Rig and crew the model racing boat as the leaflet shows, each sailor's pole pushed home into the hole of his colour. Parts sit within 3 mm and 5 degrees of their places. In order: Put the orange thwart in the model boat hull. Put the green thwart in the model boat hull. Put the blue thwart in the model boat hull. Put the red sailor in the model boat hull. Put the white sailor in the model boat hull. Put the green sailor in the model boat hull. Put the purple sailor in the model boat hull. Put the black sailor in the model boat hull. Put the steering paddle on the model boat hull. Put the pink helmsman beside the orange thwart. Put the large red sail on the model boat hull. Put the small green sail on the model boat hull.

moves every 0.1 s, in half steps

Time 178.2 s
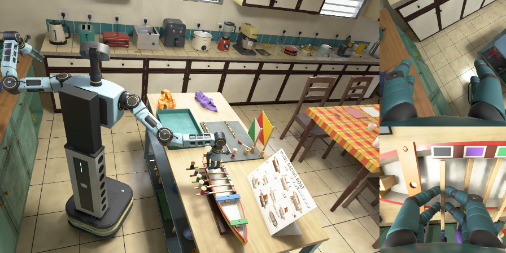C536 R578772523501600499525498403003t518490631i519510631m481510630r481490631e502727527 L260703671508578562597507478112t519566631i519434631m481434631r481566631e273710581

R500512500
R502510500
R506506501
R510504502
R513500505
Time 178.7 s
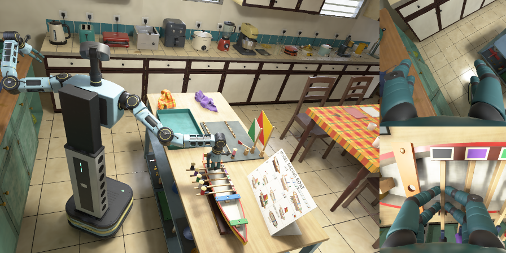C536 R579774523500600499525499403003t518490631i519510631m481510630r481490631e502727528 L260703671508578562597507478112t519566631i519434631m481434631r481566631e273710581

R513500505
R514500503t500512494i500482491m500482491
R512500503
R510500502
R510498502
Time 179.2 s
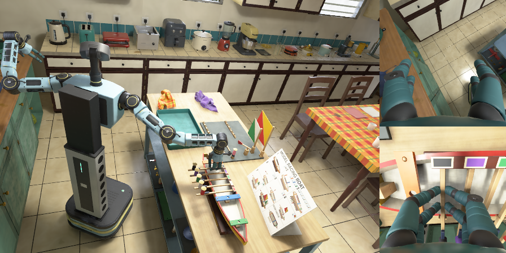C536 R581774524500600499525499403003t518491631i519510631m481510630r481490631e505725531 L260703671508578562597507478112t519566631i519434631m481434631r481566631e273710581

hold
hold
R500500500
hold
hold
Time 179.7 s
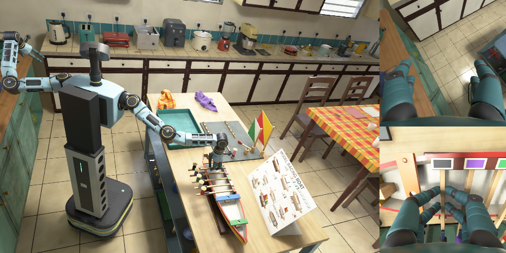C536 R581774524500600499525499403003t518490631i519510631m481510630r481490631e505725531 L260703671508578562597507478112t519566631i519434631m481434631r481566631e273710581

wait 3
Rt500508496i500487494m500487494r500513493
Rt500502499i500496498m500496498r500504498
Rt500499500i500501500m500501500r500499500
Rt500497500i500504500m500504500r500497500
Rt500495500i500505500m500505500r500495500
Rt500493500i500507500m500507500r500493500
Ri500505500m500505500r500495500
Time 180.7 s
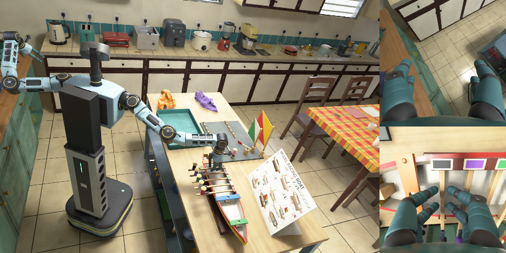C536 R581774524501600499525499403017t518483631i519516631m481516631r481484631e505725531 L260703671508578562597507478112t519566631i519434631m481434631r481566631e273710581

Rt500497500
hold
hold
R500476502
R499452504499502498500
R504438509499504487500
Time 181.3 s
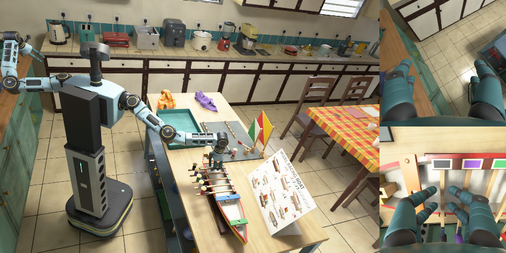C536 R581771524501600499525498403020t518482631i519518631m481518631r481482631e505724531 L260703671508578562597508478112t519566631i519434631m481434631r481566631e273710581

R507440514496508476500
R509450521494510466500
R511458523494512457500
R512466526495512455500
R512468526497512456500
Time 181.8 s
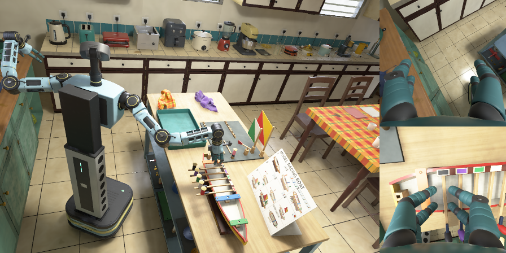C536 R584760528524597494517489402020t518482631i519518631m481518631r481482631e498729524 L260703671508578562597508478112t519566631i519434631m481434631r481566631e273710581

R511474523497510462500
R508482518499508471500
R503490511
R503496505500502492500
hold
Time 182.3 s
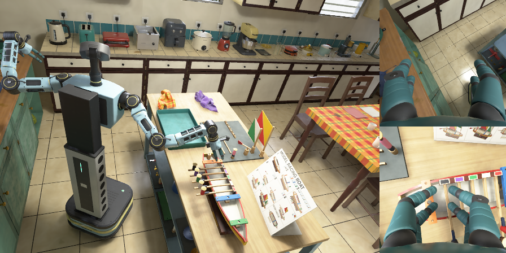C536 R586756531542590491509486401020t518482631i519518631m481518631r481482631e493733521 L260703671508578562597507478112t519566631i519434631m481434631r481566631e273710581

hold
R500498502
hold
B503498500
B510490500
B521480500
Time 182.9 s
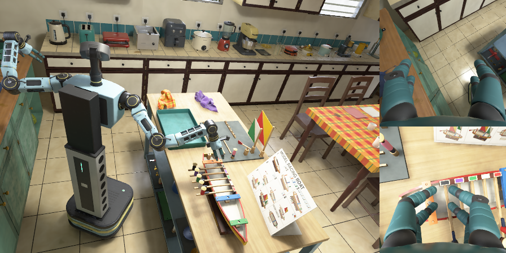C536 R587755532543590491509486401020t518482631i519518631m481518631r481482631e495733523 L261704671509578563597507478112t519566631i519434631m481434631r481566631e276710583

B531471500
B537464500
B541460500
B541461500
B538464500
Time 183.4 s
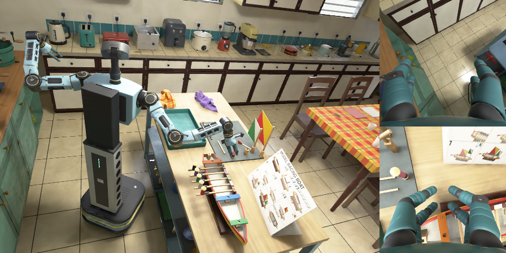C536 R613757546542590491509486401020t518482631i519518631m481518631r481482631e519733536 L287703686508578562597508478112t519566631i519434631m481434631r481566631e300710596

R494496499 B531470500
B522479500
B512489500
hold
hold
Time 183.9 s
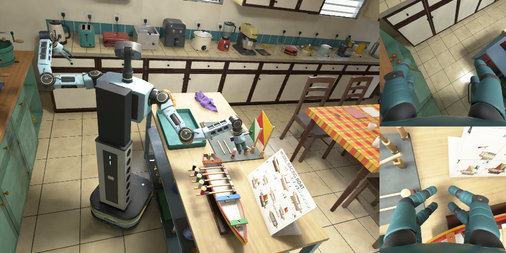C536 R625757553542590491509485401020t518482631i519518631m481518631r481482631e531734543 L300703693508578562597508478112t519566631i519434631m481434631r481566631e312710603

hold
hold
hold
hold
hold
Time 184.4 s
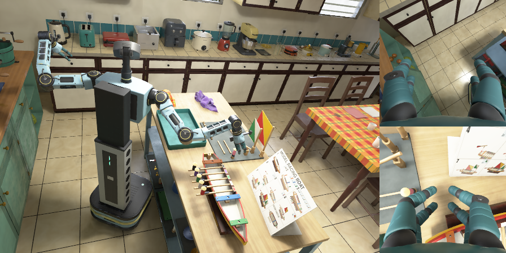C536 R625756552542590491509486401020t518482631i519518631m481518631r481482631e531733543 L299703692508578562597508478112t519566631i519434631m481434631r481566631e312710603

hold
R503498513503508497500t500498500i500502500m500502500r500498500
R512500528508514494500
R520500544513524489500
R523500555518532486500
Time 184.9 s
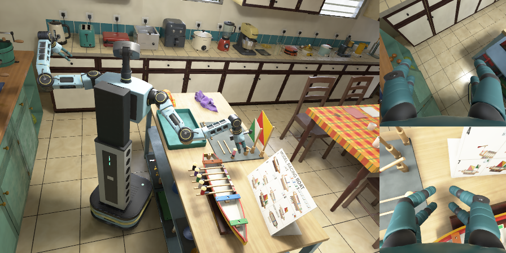C536 R626756556545589491502489401024t518480631i519520631m481520631r481480631e532734544 L299703692508578562597507478112t519566631i519434631m481434631r481566631e312710603

R525500562519536484500
R526500567520538485500
R528498569521538483500
R528500569521538483500
R530498570521538483500
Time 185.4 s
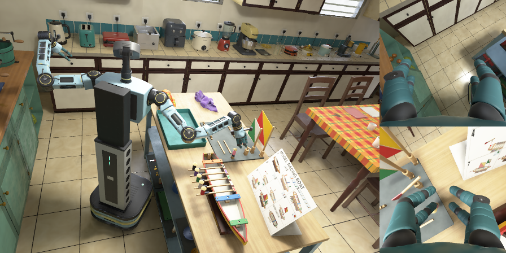C536 R632756569552585490474504403024t518480631i519520631m481520631r481480631e537736549 L299703692508578562597507478112t519566631i519434631m481434631r481566631e312710603

R528500569521538483500
R526502569521540483500
R524508568520540485500
R522514568522540487500
R520520567522540487500
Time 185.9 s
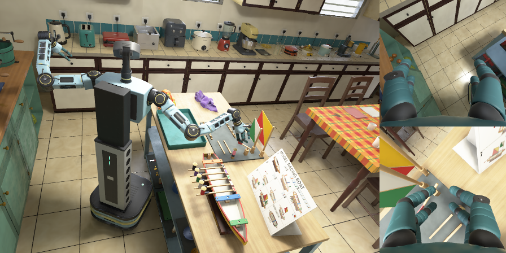C536 R638757584558580486449522417024t518480631i519520631m481520631r481480631e542736556 L299703692508578562597507478112t519566631i519434631m481434631r481566631e312710603

R516528566521540489500e526484529
R512536565521540491500e526480529
R506544566522542493500e526476529
R503550563522540495500e528470530
R498552555519536497500e526472529
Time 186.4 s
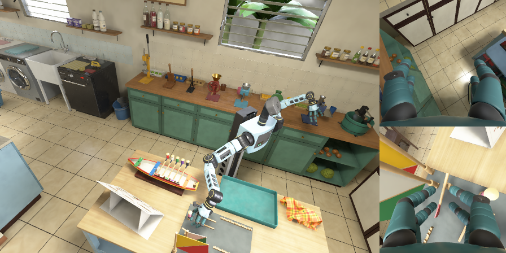C538 R537800394450579465493537593024t518480631i519520631m481520631r481480631e564766489 L814738615545578457425507435112t519566631i519434631m481434631r481566631e734745656

R538548476489532487500
R528536483492524490500
R519524488493516492500
R510516494496508495500
R506508498499504496500
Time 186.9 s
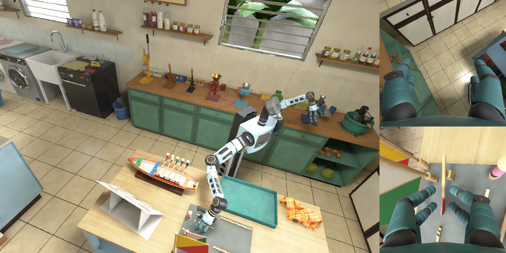C538 R542808390449580468511542590024t518480631i519520631m481520631r481480631e566763484 L814738614545578457425507435112t519566631i519434631m481434631r481566631e734745656

R504504500499502498500
hold
hold
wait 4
R499498503
hold
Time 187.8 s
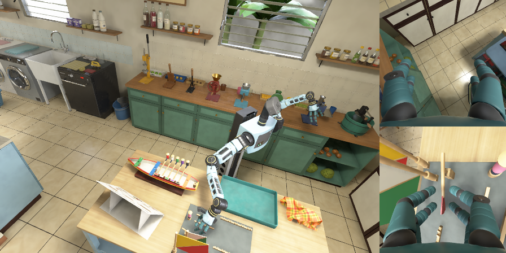C538 R543808390449580468512543590024t518480631i519520631m481520631r481480631e566763484 L814738614545578457425507435112t519566631i519434631m481434631r481566631e734745656

hold
hold
R487518494
R475536486501500497500
R467548483
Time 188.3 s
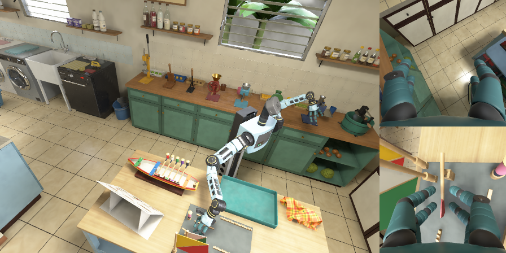C538 R541812389450581469512542590024t518480631i519520631m481520631r481480631e566762483 L814738615545578457425507435112t519566631i519434631m481434631r481566631e734745656

R467546481
R473538485
R480530488
R486520493
R491512495
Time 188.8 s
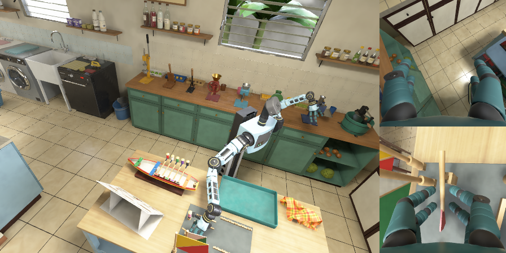C538 R536819386450581469512542590024t518480631i519520631m481520631r481480631e569762478 L814738614545578457425507435112t519566631i519434631m481434631r481566631e734745656

hold
hold
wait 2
Rt500504500i500496500m500496500r500504500
hold
Rt500504500i500496500m500496500r500504500
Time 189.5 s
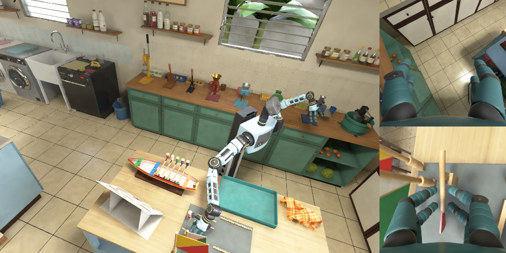C538 R535820386450581469512542590018t518483631i519517631m481517631r481483631e570762478 L814738614545578457425507435112t519566631i519434631m481434631r481566631e734745656

Rt500504500i500496500m500496500r500504500
Rt500504500i500496500m500496500r500504500
Rt500504500i500496500m500496500r500504500
Rt501504500i500496500m500496500r500504500
Rt501504500i500496500m500496500r500504500
Rt501500500i500498500m500496500r500504500
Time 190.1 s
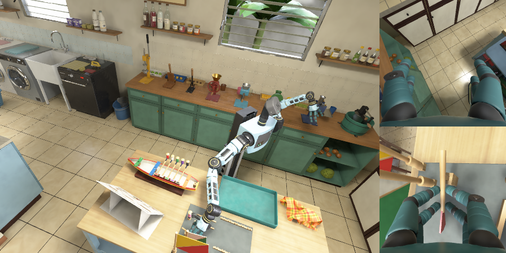C538 R535819386450581469512542590007t519489631i519512631m481512631r481488631e570762478 L814738614545578457425507435112t519566631i519434631m481434631r481566631e734745656

Rt500502499i500496499m500496499r500504499
Rt500506497i500490496m500490496r500510496
Rt500511495i500484492m500485492r500516492
hold
hold
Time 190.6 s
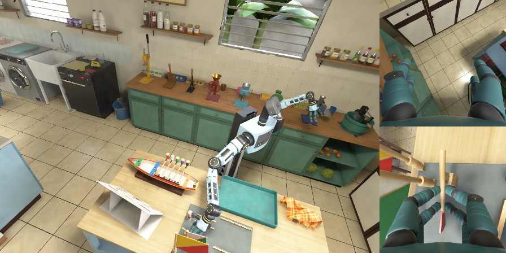C538 R535820386450581469512542590005t519490630i519510630m481510630r481490631e570762478 L814738614545578457425507435112t519566631i519434631m481434631r481566631e734745656

hold
R501488502
R501478502
R500470500
R500466500
R500466500
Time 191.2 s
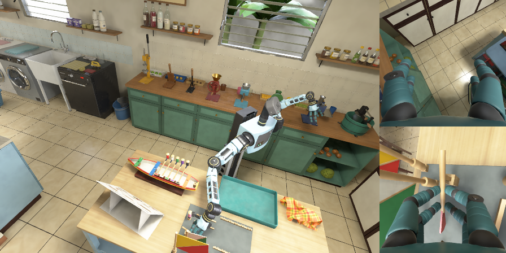C538 R535815386450581469512542590005t519490630i519510630m481510630r481490631e569760478 L814738614545578457425507435112t519566631i519434631m481434631r481566631e734745656

R501466504
R508462514500498500500
R519456531499494498500
R534456558499490498500
R545454581499486498500
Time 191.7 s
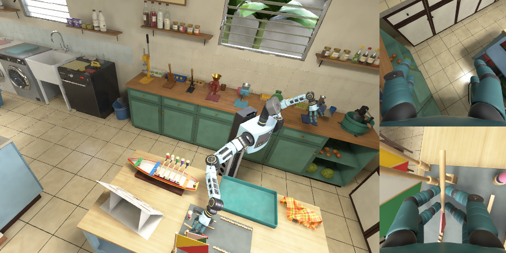C538 R539808390452581467510542590005t519490630i519510630m481510630r481490631e565762484 L814738614546578457425508435112t519566631i519434631m481434631r481566631e734745656

R551454600499484498500
R554454608499484498500
R554456608499484498500
R553460601499484498500
R547468585501486497500
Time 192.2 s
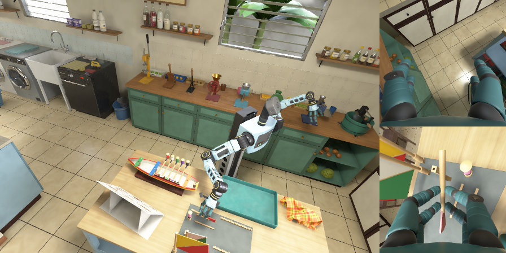C538 R550798411458581460499544590005t519490630i519510630m481510630r481490631e561773505 L814738615546578457425508435112t519566631i519434631m481434631r481566631e734745656

R536478563501490497500
R521488537
R511496517
hold
hold
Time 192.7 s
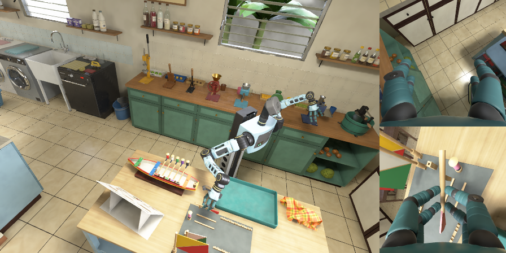C538 R555795419460582458496544590005t519490630i519510630m481510630r481490631e561776512 L814738615545578457425507435112t519566631i519434631m481434631r481566631e734745656

hold
hold
hold
Rt499509497i501486494m501486494r501515493
R502502499
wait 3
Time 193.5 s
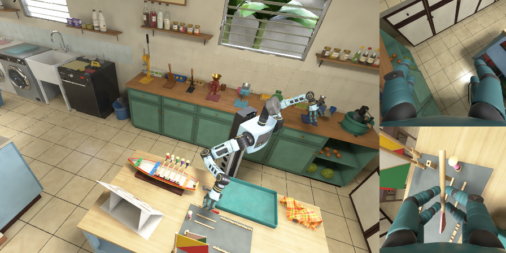C538 R555796419460582458496544590005t518490631i519511631m481511630r481490631e561776512 L814738615545578457425507435112t519566631i519434631m481434631r481566631e734745656

B500501499
B501507490
B504517473
R504496500 B507528456
B510536445
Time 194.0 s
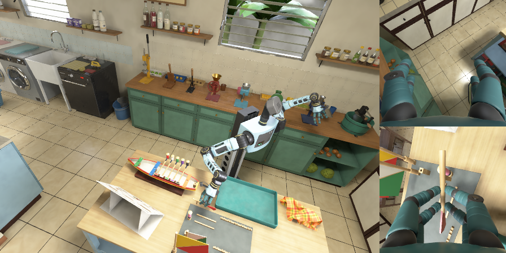C538 R550796429458582462503544590005t518490631i519511631m481511630r481490631e563776522 L822737605542578453420508440112t519566631i519434631m481434631r481566631e747745653

B510539441
B509536444
B508529454
B505519469
B502508487
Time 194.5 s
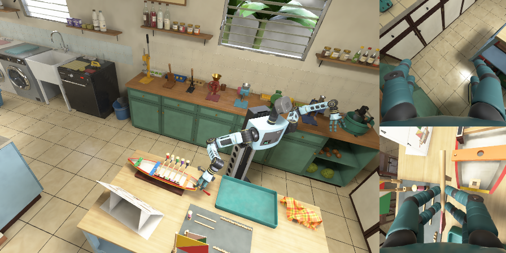C538 R544795457451582470519544588005t518490631i519511631m481511630r481490631e573776546 L845739580532578446410507456112t519566631i519434631m481434631r481566631e778745641

hold
hold
hold
hold
hold
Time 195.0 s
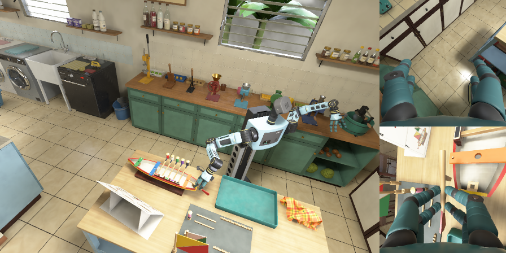C538 R543796458451582470519544588005t518490631i519511631m481511630r481490631e573776546 L844738580533578446410507456112t519566631i519434631m481434631r481566631e778745641

hold
hold
R501500502
R510500520500498500500
R522500539501496497500
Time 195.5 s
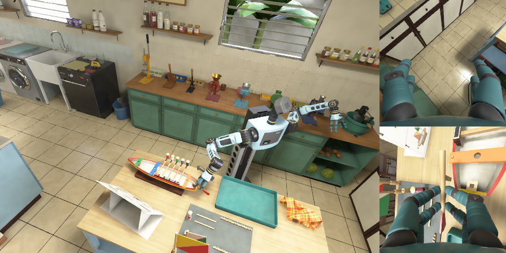C538 R544796458451582470519544588005t518490631i519511631m481511630r481490631e573776547 L844738579533578446410507456112t519566631i519434631m481434631r481566631e778745641

R530504553
R530512555501496497500
R523518541
R511522523
R506520509502498499500
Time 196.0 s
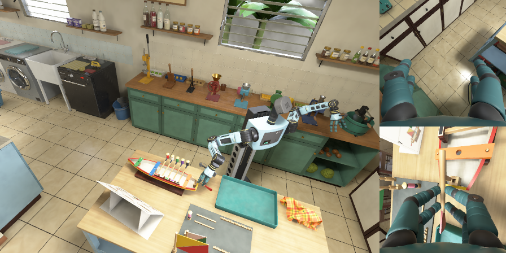C538 R549798468453582469517543588005t518490631i519511631m481511630r481490631e577779556 L845738580533578446410507456112t519566631i519434631m481434631r481566631e778745641

R501516502
hold
R500504500
hold
hold
R500502500
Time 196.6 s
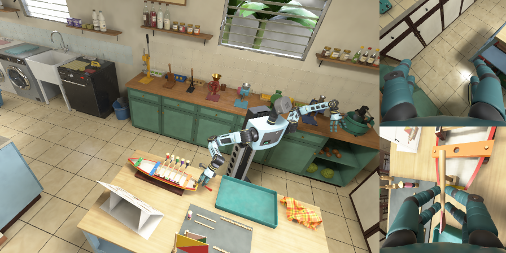C538 R549800468453583469517543589005t518490631i519511631m481511630r481490631e578780557 L845738580533578446410507456112t519566631i519434631m481434631r481566631e778745641

R500506500
R500510500
R500512500
R500512500
R499512498
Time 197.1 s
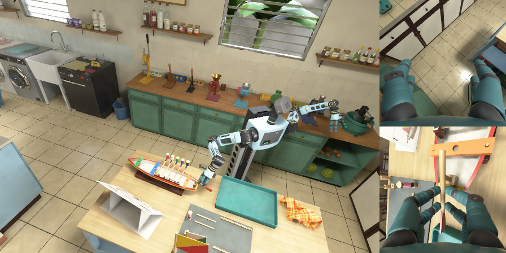C538 R549802468453583469517543589005t518490631i519511631m481511630r481490631e578780557 L845738580533578446410507456112t519566631i519434631m481434631r481566631e778745641

hold
R501506497
hold
R503502501
hold
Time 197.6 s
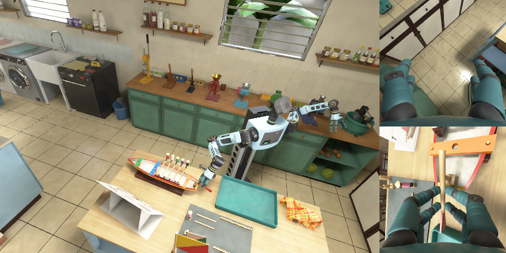C538 R549803468453583469517543589005t518490631i519511631m481511630r481490631e578780558 L845738580533578446410507456112t519566631i519434631m481434631r481566631e778745641

R501502502
R498502501
R497502499
hold
R499502496
hold
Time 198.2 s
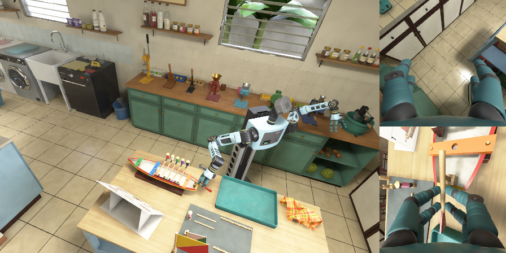C538 R549803468453583469517543589005t518490631i519511631m481511630r481490631e579780558 L845738580533578446410507456112t519566631i519434631m481434631r481566631e778745641

R501502497
R502502499
hold
hold
hold
R500504500498500501500
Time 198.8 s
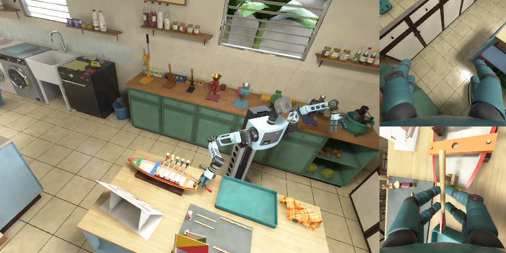C538 R549804468453583469517543589005t518490631i519511631m481511630r481490631e579780558 L845738580533578446410507456112t519566631i519434631m481434631r481566631e778745641

R500508500
R500510500
R500512500498500501500
R500514500
R500514500497498499500
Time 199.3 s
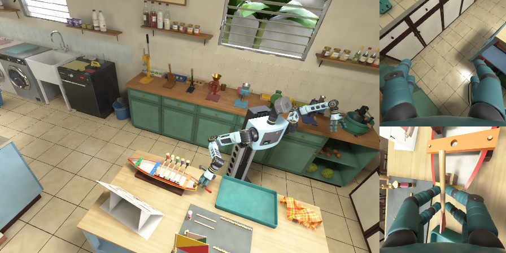C538 R549806468453582468516544588005t518490631i519511631m481511630r481490631e579781559 L845738580533578446410507456112t519566631i519434631m481434631r481566631e778745641

R500512500497498499500
R500510500
R500508500498500501500
hold
hold
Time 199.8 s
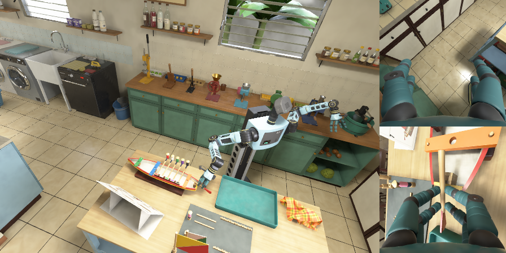C538 R549807468453581466516545588005t518490631i519510630m481511631r481490631e580781560 L845738580533578446410507456112t519566631i519434631m481434631r481566631e778745641

R499500498
hold
hold
hold
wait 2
Rt500505498i500492497m500492497r500508497
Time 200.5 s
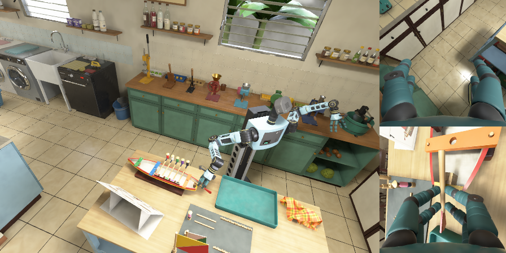C538 R549807468453581466516545588005t518490631i519510630m481511631r481490631e580781560 L845738580533578446410507456112t519566631i519434631m481434631r481566631e778745641

Rt500501500i500499500m500499500r500501500
Rt500498500i500502500m500502500r500498500
Rt500496500i500504500m500504500r500496500
Rt500492500i500508500m500508500r500492500
Rt500492500i500508500r500492500
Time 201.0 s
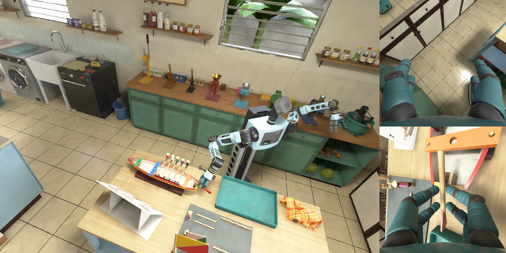C538 R549807468453582466516545588013t518485631i519515631m481515631r481486631e580781560 L845738580533578446410507456112t519566631i519434631m481434631r481566631e778745641

Rt500495500i500505500
Ri500505501
Rr500499500
Ri500505501
hold
Ri500505501
Ri500506501
hold
R500500500t500495500i500511501m500505500r500495500
R507486508t500494500i500514501m500506500r500494500
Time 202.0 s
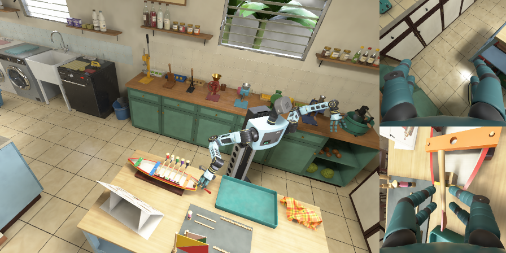C538 R550807468453581466516545588024t518479631i519519630m481521631r481479631e580781560 L845738580533578446410507456112t519566631i519434631m481434631r481566631e778745641

R519468514i500514501
R522450513501496502500i500512501
R522438506502490506500i500501500
R509438484505480513500i500495500
R496444463507470519500
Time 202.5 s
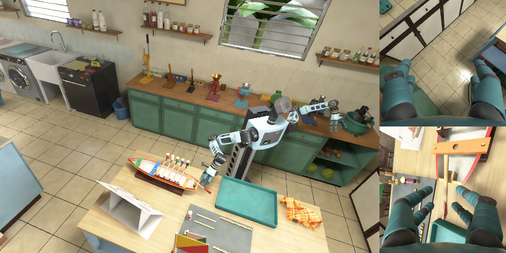C538 R553797469452580465510545589041t518474631i519531631m481526631r481474631e579780560 L845738580533578446410507456112t519566631i519434631m481434631r481566631e778745641

R483450446509464522500i500495500
R478454440507462523500
R476458439508462525500
R476464441506460526500
R477474442506460526500e486484475
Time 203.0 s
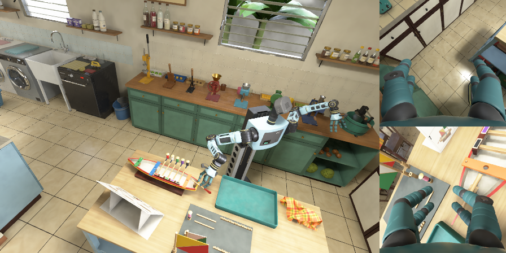C538 R549788458450575457479538590036t518474631i519526631m481526631r481474631e573773553 L845738580533578446410507456112t519566631i519434631m481434631r481566631e778745641

R478486444506460526500e494498474
R477500447508460525500e496500480
R477514447508460525500
R477530449508460525500
R478544451506460526500e500502496
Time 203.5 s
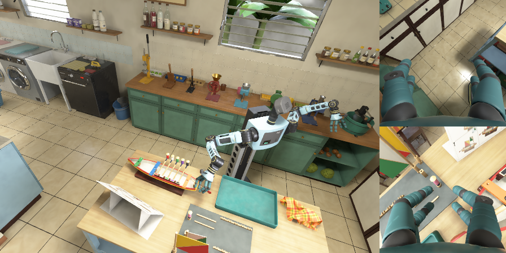C538 R544788446451569447448526581036t518474631i519526631m481526631r481474631e571771548 L845738580533578446410507456112t519566631i519434631m481434631r481566631e778745641

R480560454506460526500e507516495
R480572454506460526500e507516495
R480582456508460525500
R480584456507460523500
R483578462506464521500
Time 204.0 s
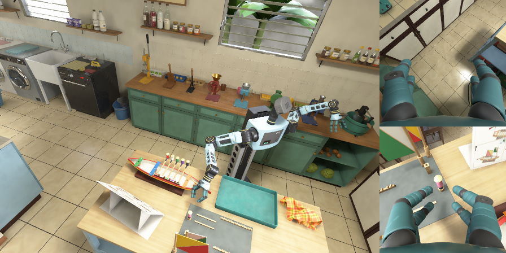C538 R540802436456564437424510564036t518474631i519526631m481526631r481474631e571772546 L845738580533578446410507456112t519566631i519434631m481434631r481566631e778745641

R486568469503468518500
R489552477503476514500
R492536486502484510500
R496522491500490506500
R498514494
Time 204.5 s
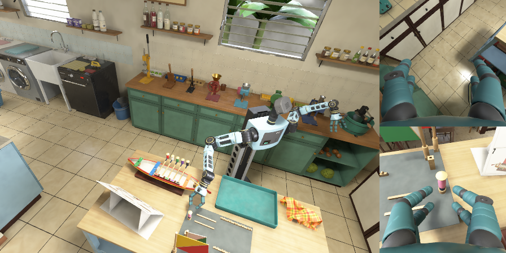C538 R537812431461562432414501551036t518474631i519526631m481526631r481474631e570771543 L844738579533578446410507456112t519566631i519434631m481434631r481566631e778745641

R499508498501496502500
hold
hold
R500500500
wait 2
R493512483500502500500
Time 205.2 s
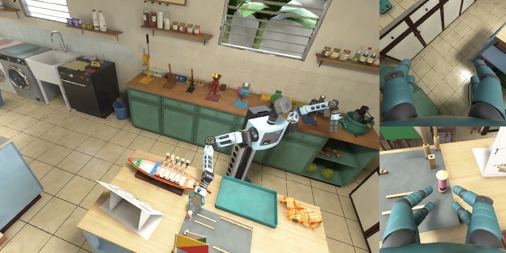C538 R537813430461562431413500549036t518474631i519526631m481526631r481474631e570771543 L845738580533578446410507456112t519566631i519434631m481434631r481566631e778745641

R485526467500504500500
R481534458
R480532461
R483526468
R487520477
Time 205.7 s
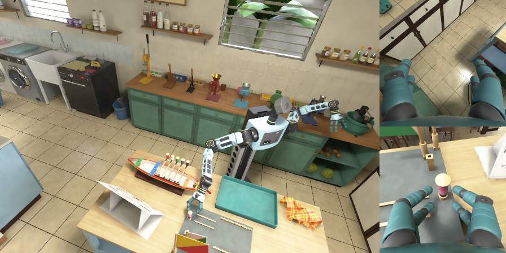C538 R534819423460562432414500551036t518474631i519526631m481526631r481474631e570771534 L844738579533578446410507456112t519566631i519434631m481434631r481566631e778745641

R490512485
R494508491
hold
R499502498
hold
